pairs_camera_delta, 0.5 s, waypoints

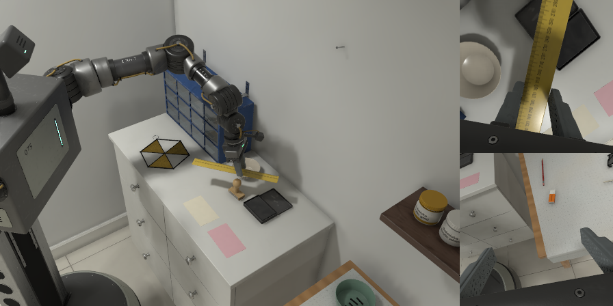R -231 507 919, 56 19 80, 55 64 -54, 110. L 39 57 1561, 17 79 59, -29 62 -73, 33. Camera 1191, 2 -76 -65

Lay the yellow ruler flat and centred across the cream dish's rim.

R: position x=+0 y=+0 z=+0 | L: position x=+27 y=-27 z=+78 rotation rx=+0.6 ry=-1.4 rz=-1.1 grip=-33
